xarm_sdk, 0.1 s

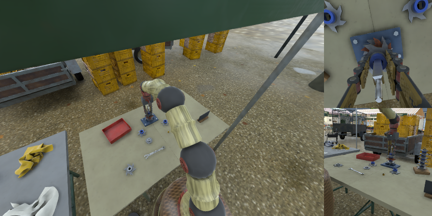R 741 122 119, 0 1 -100, -18 98 1, 32. Base. Camera 59 173 856, 68 -18 -71, -25 -97 0
arm.set_servo_cartesian([740.8, 121.9, 118.5, 179.6, 0.2, -169.8])
arm.set_gripper_position(206)
base.move(0.0, 0.0, 0.0)

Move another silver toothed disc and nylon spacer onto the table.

arm.set_servo_cartesian([740.8, 121.5, 124.1, 179.5, 0.3, -169.8])
arm.set_gripper_position(0)
base.move(0.1, 0.0, 0.0)
